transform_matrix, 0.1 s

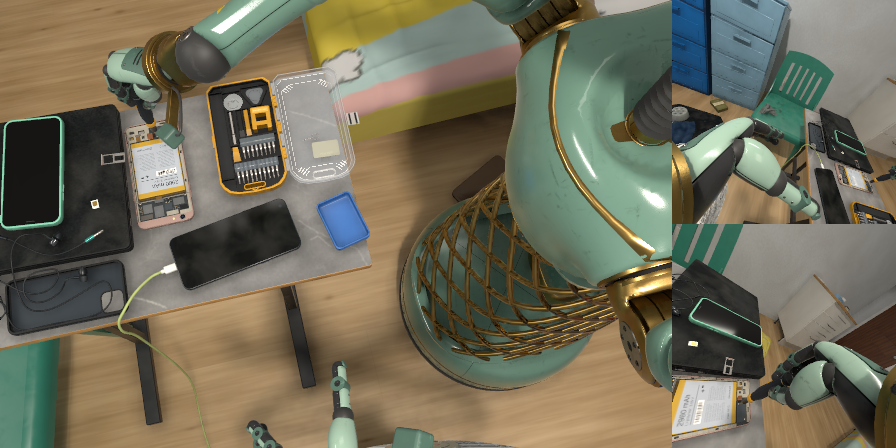R 544 -238 112, 10 -5 -99, 76 -64 11, 5, tips 13 31 104, 21 49 105, 6 48 105. L 425 166 212, 19 -87 -45, -88 -35 32, 81, tips 13 10 103, 18 -89 104, 3 -89 105. Camera 398 200 853, -7 -29 -95, -97 22 0
right matrix: 0.638 0.763 0.103 0.544 0.770 -0.636 -0.054 -0.238 0.024 0.114 -0.993 0.112; gripper: 0.005; thumb: 0.013 0.031 0.104; index: 0.021 0.049 0.105; middle: 0.006 0.048 0.105
left matrix: 0.435 -0.881 0.186 0.425 -0.336 -0.350 -0.875 0.166 0.835 0.318 -0.448 0.212; gripper: 0.081; thumb: 0.013 0.010 0.103; index: 0.018 -0.089 0.104; middle: 0.003 -0.089 0.105

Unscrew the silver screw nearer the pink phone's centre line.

right matrix: 0.351 0.929 0.114 0.544 0.936 -0.350 -0.036 -0.239 0.006 0.119 -0.993 0.110; gripper: 0.000; thumb: 0.014 0.039 0.102; index: 0.019 0.044 0.103; middle: 0.005 0.043 0.103
left matrix: 0.436 -0.881 0.186 0.425 -0.336 -0.350 -0.874 0.166 0.835 0.319 -0.448 0.212
